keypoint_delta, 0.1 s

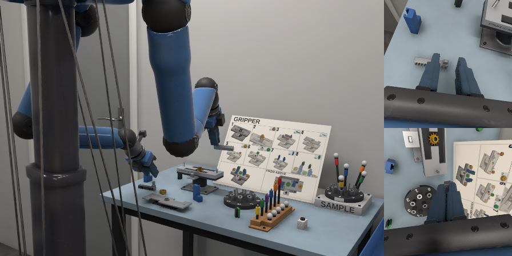R 90 340 1583, 18 90 39, 36 -43 83, 6. L -149 471 1611, 33 71 62, 88 0 -47, 29. Base. Camera 549, 0 18 98, 100 -1 0

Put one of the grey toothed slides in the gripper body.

R456512539490501502489508491 L501501502499500499499500499 B500500500
